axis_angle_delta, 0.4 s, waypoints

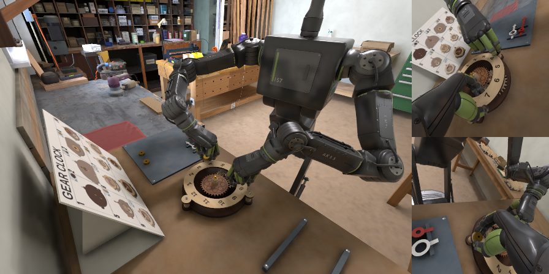R 457 -120 909, -1 0 -100, -52 85 1, 17, tips 15 31 124, 24 63 126, 6 63 125, -10 41 62, -21 40 56. L 466 47 895, 2 -1 -100, -63 78 -2, 26, tips 15 -27 124, 23 -67 125, 6 -68 125, -10 -43 56, -22 -42 51. Base. Camera 886 252 1362, -63 -55 -54, -67 74 2

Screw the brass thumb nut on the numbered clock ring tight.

right position: -0.1 0.0 -0.1; rotation: 0.00 0.00 -1.00 35.1; gripper: 0.2; thumb: 0.2 1.3 -0.3; index: -0.1 -0.6 -0.2; middle: 0.0 -0.7 -0.2; ring: 0.0 0.1 -0.4; little: 0.0 0.1 -0.3
left position: 0.0 0.0 0.0; gripper: 1.1; thumb: 0.2 -1.6 -0.4; index: -0.1 0.9 -0.2; middle: 0.0 0.8 -0.2; ring: 0.0 0.0 0.0; little: 0.0 0.0 0.0
base: 0.0 0.0 0.0
